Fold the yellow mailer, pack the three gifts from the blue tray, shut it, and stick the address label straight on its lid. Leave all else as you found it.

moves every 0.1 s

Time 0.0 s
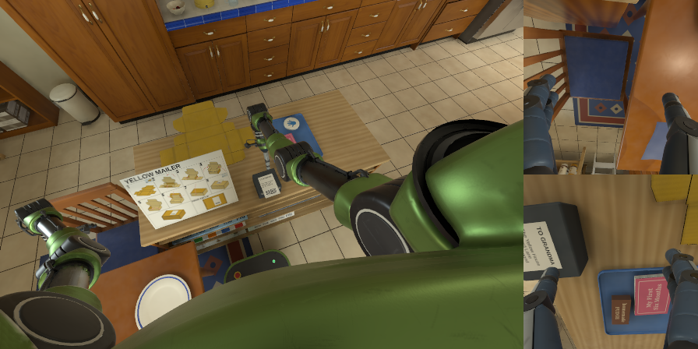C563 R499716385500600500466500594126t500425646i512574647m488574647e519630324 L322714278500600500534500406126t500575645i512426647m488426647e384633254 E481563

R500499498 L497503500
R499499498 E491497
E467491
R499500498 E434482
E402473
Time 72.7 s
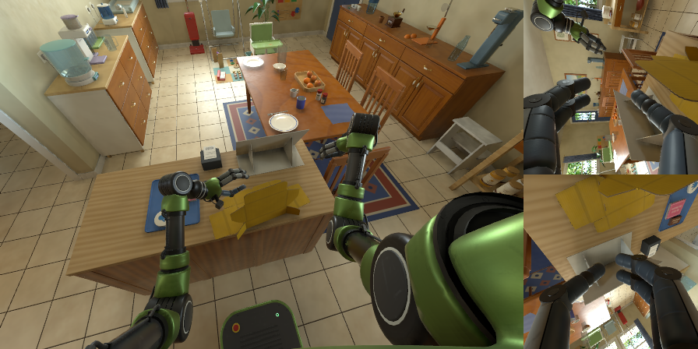C552 R567657397450583525414455477012t500484646i512514647m488514647e563645306 L483651359588519544483598492050t500534645i512467647m488467646e443655256 E486552

L510505504513510517500
L510505504512511517500
L510505504511511517500
L510505505511511517500
L510505504511511517500
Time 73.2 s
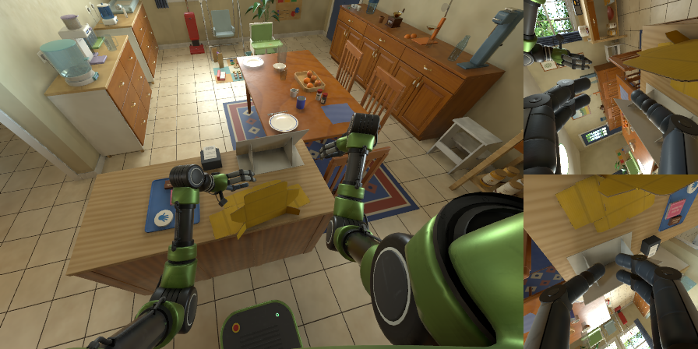C552 R567657397450583525414455477012t500484646i512514647m488514647e563645306 L488654362587535534459590514050t500534645i512467647m488467646e445654261 E486552

L510505504511512517500
L510504504510512517500
L510505504509512517500
L510504504509512517500
L510505503509513517500
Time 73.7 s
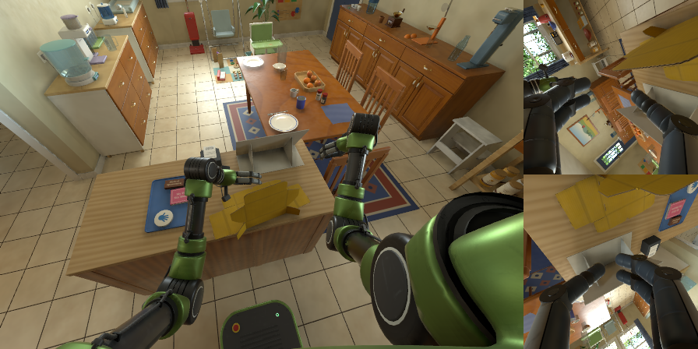C552 R567657397450583525414455477012t500484646i512514647m488514647e563645306 L492657364581553524442573536050t500534645i512467647m488467646e449652266 E486552

L510504504509513517500
L510504504508513518500
L510505504507513518500
L510504504507513518500
L510505503506513518500
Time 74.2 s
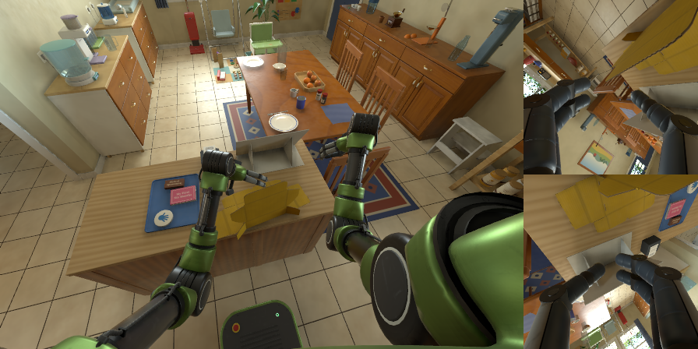C552 R567657397450583525414455477012t500484646i512514647m488514647e563645306 L496660366569571516435551556050t500534645i512467647m488467646e453649271 E486552

L511504503505514518500
L510504503505514518500
L510504504505513519500
L510505504504513519500
L511504503503513519500
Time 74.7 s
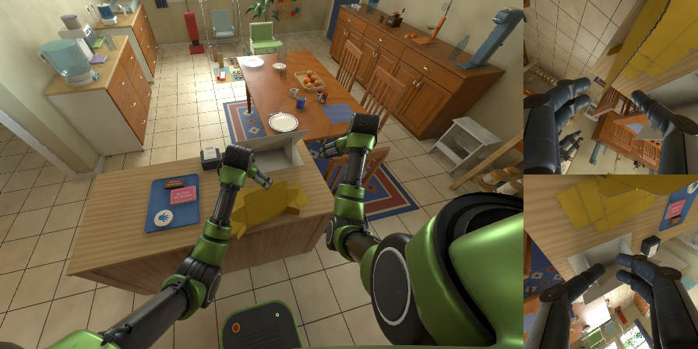C552 R567657397450583525414455477012t500484646i512514647m488514647e562645306 L501663368549587509437528572050t500534645i512467647m488467646e460646275 E486552

L510505503502513519500
L511504503502513519500
L510504503501514519500
L510504503500514519500
L510505503499513519500
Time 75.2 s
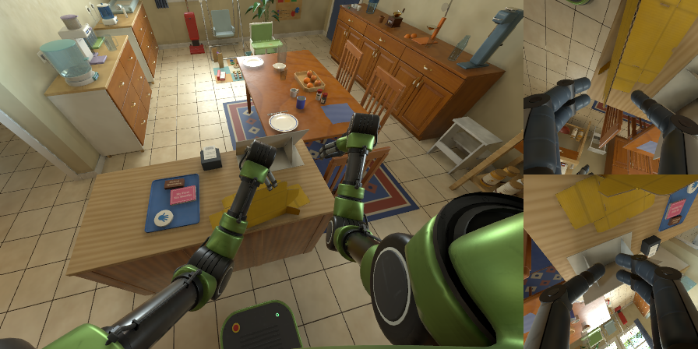C552 R567657397450583525414455477012t500484646i512514647m488514647e562645306 L505666370523597503448510585050t500534645i512467647m488467646e468641280 E486552

L510504503498513519500
L509504503498512518500
L506502501499508513500
hold
hold
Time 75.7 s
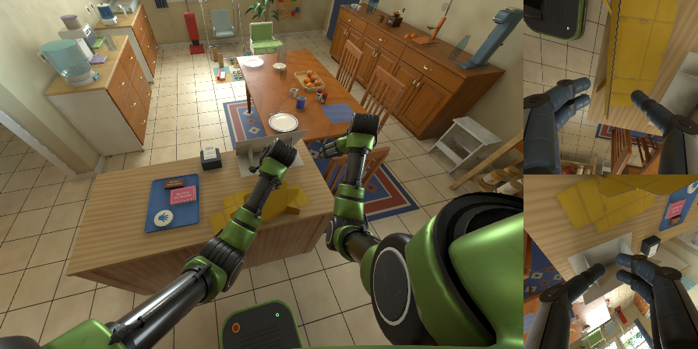C552 R567657397450583525414455477012t500484646i512514647m488514647e562645306 L508667371500600498460502592050t500534645i512467647m488467646e474636283 E486552

hold
hold
hold
L499515499t500492500i500508500m500508500
L499530500t500488500i500512500m500512500
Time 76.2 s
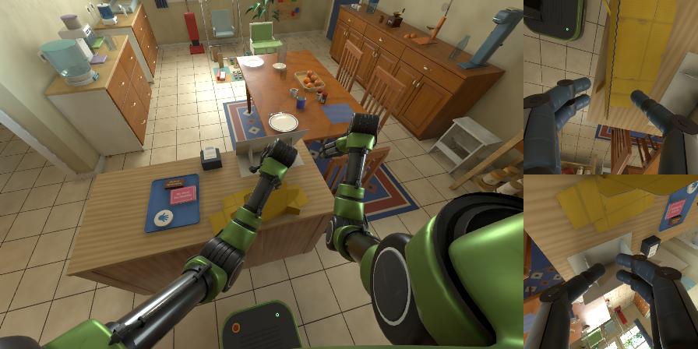C552 R567657397450583525414455477012t500484646i512514647m488514647e562645306 L508668372500600499460501592047t500532645i512469647m488469646e474636283 E486552

L498542500t500489500i500511500m500511500
L498541500t500494499i500505499m500504499
L498529499t500498500i500503500m500502500
L498514499t500495499i500504499m500504499
Lt500488496i500510497m500510498
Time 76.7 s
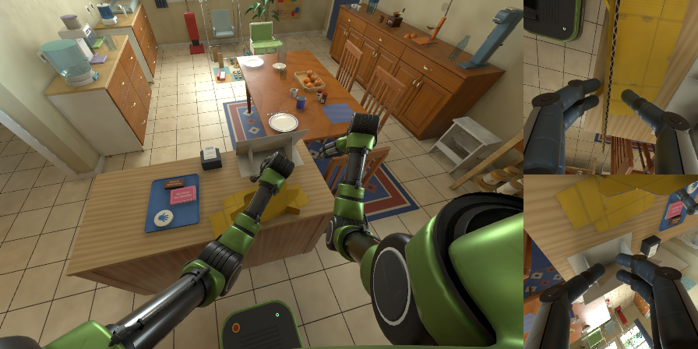C552 R567657397450583525414455477012t500484646i512514647m488514647e562645306 L508683372500600498460502592024t500521645i512480646m488479646e473638281 E486552

Lt500499500i500501500m500501500
Lt500504501i500497501m500498501
Lt500501503i500500502m500500502
Li500503501m500503501
Lm500504500
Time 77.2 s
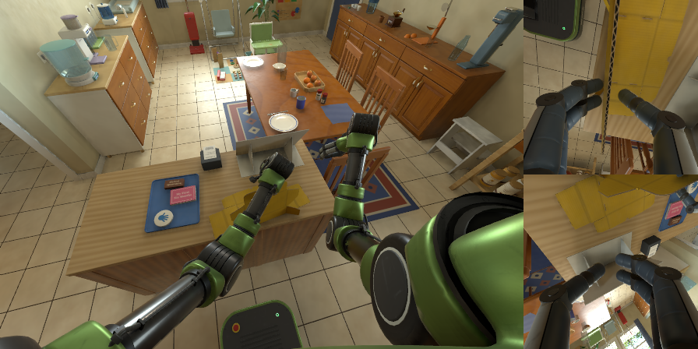C552 R567657397450583525414455477012t500484646i512514647m488514647e562645306 L507683372500600498460502592017t500517646i512483647m488483647e473638281 E486552

Lt500495500i500505500m500505500
Lt500494500i500505500m500505500
Lt500494500i500505500m500505500
Lt500494500i500505500m500505500
Lt500494500i500506500m500505500
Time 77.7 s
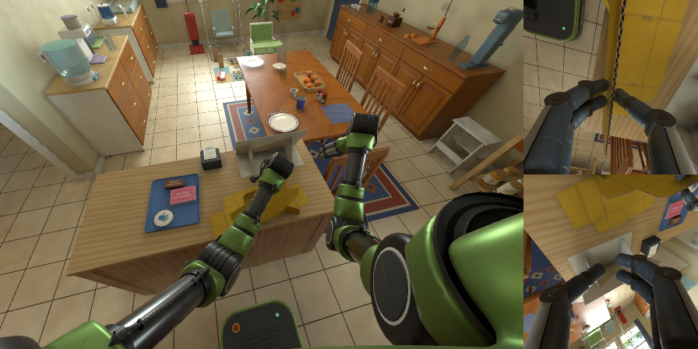C552 R567657397450583525414455477012t500484646i512514647m488514647e562645306 L507683372500600498460502592003t500509646i512490647m488490647e473638281 E486552

Li500506500m500505500
Lt500495497i500504498m500504498
Lt500485492i500511494m500511495
Lt500476485i500518490m500517491
Lt500475484i500520489m500519490
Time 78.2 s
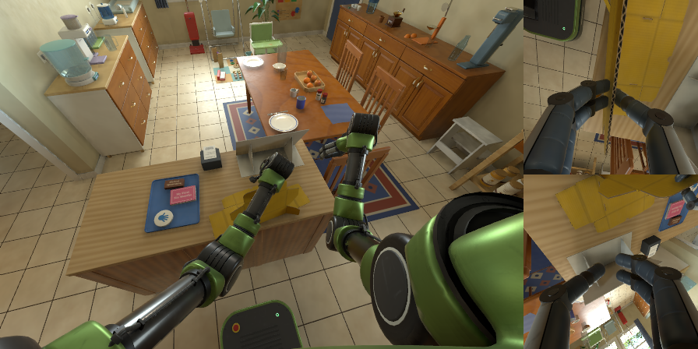C552 R567657397450583525414455477012t500484646i512514647m488514647e562645306 L507683372500600498460502592000t500506645i512492646m488492646e473638281 E486552

Lm500519490
hold
Lt500476486
hold
L499498499
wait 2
L505498496498494499500
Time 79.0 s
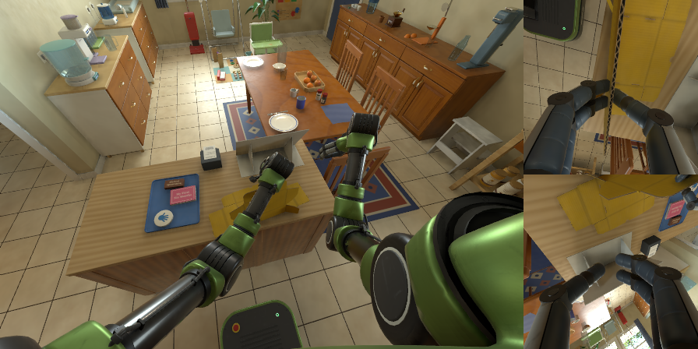C552 R567657397450583525414455477012t500484646i512514647m488514647e562645306 L507683372500600498460502591000t500506645i512492646m488492646e473638281 E486552

L510497494497488498500
L514496492496483498500
L514497491496482498500
L514496491496481498500
L513497492496481497500
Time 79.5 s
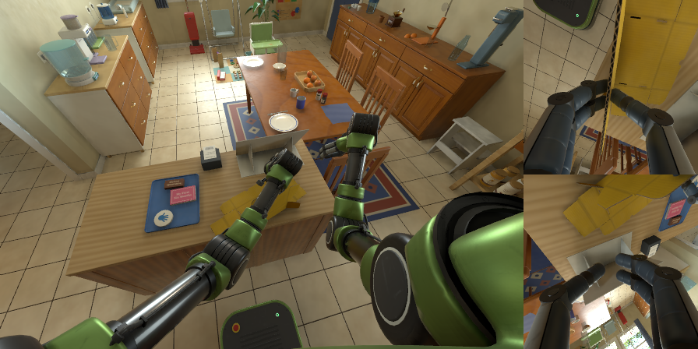C552 R567657397450583525414455477012t500484646i512514647m488514647e562645306 L514682369505600493438508578000t500506645i512492646m488492646e477634284 E486552

L512498492496481497500
L511499492497482497500
L511499491497482497500
L510499491497482496500t500477486m500520489
L509499492497482496500
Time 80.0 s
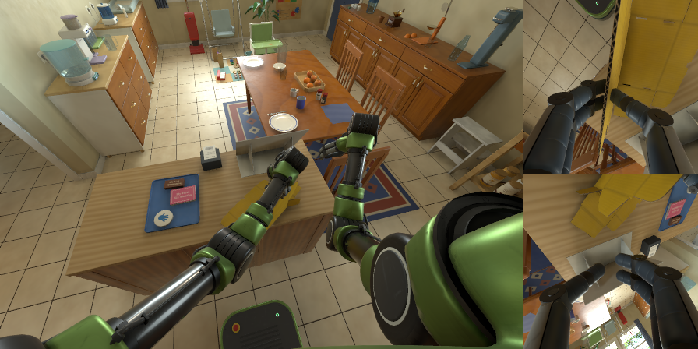C552 R567657397450583525414455477012t500484646i512514647m488514647e562645306 L519682366513599491420515558000t500506644i512492646m488492646e480630287 E486552

L507499494497481496500
L505499499497481496500
L503500503497481495500
L502499507498482495500
L501499507499482495500
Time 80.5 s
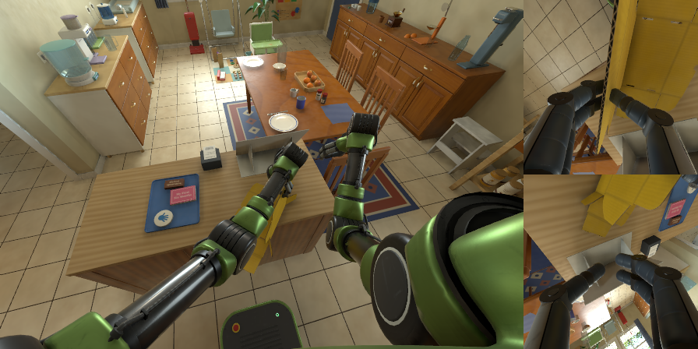C552 R567657397450583525414455477012t500484646i512514647m488514647e562645306 L522683368521597492408523532000t500505644i512492646m488491646e481626291 E486552

L500499507499482496500
L500499506499481495500
L499499506499481495500t500478488i500520490m500522489
L499499505499481495500
L499499505500482495500
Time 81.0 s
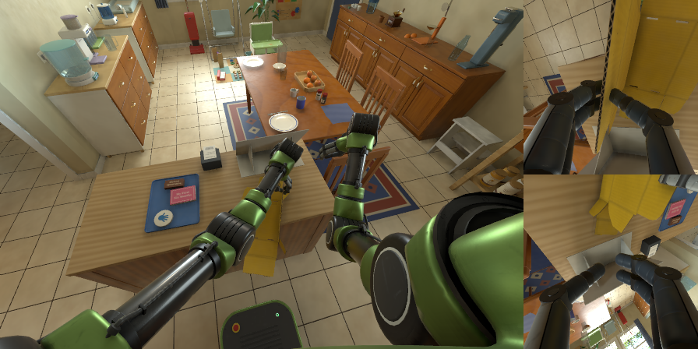C552 R567657397450583525414455477012t500484646i512514647m488514647e562645306 L522683371529596498405530505000t500505644i512492647m488491647e481622295 E486552

L498500504500482495500
L499500504500482496500
L500500503500481498500
L501499503500481499500
L501498503500481500500
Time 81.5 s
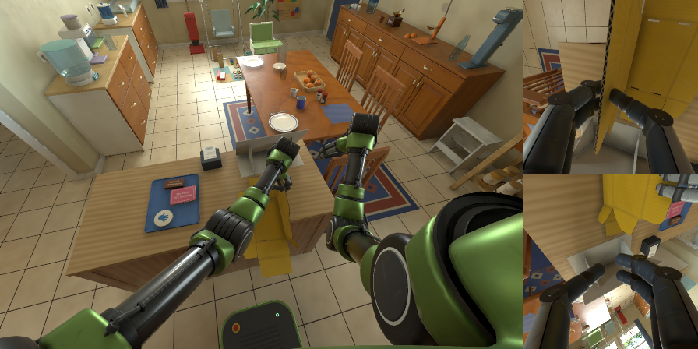C552 R567657397450583525414455477012t500484646i512514647m488514647e562645305 L523683374532594507408533478000t500505644i512492647m488491647e480621296 E486552

L501498502500481500500
L501498502500481500500t500479488i500521489m500523488
L500499502500481499500
L500499502500481499500
L499499502500481500500
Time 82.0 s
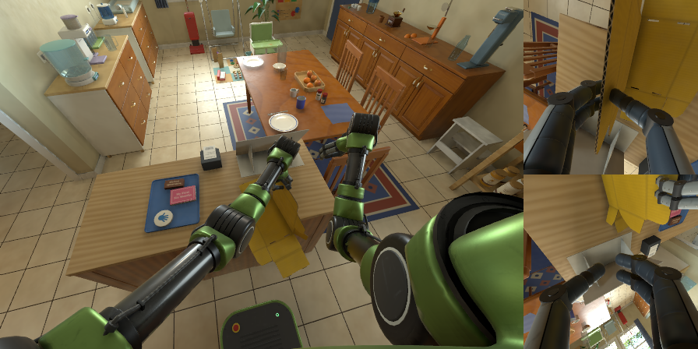C552 R567657397450583525414455477012t500484646i512514647m488514647e562645305 L523683376529594516418533453000t500505644i512492647m488491647e481619298 E486552

L499498501500481500500
L499498501500481500500
L499499501500481500500
L498499500500481500500
L498499500500481500500
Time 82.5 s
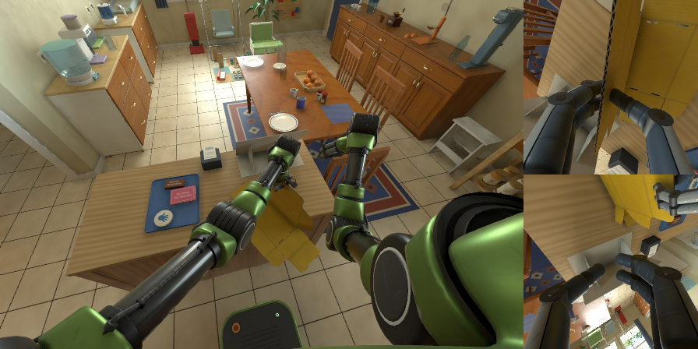C552 R567657397450583525414455477012t500484646i512514647m488514647e562645305 L523683377522594524435533431000t500505644i512492647m488491647e481616299 E486552

L498498500500481499500
L497498500500481499500
L497498499500481499500
L497499499500481500500
L497499498500481500500
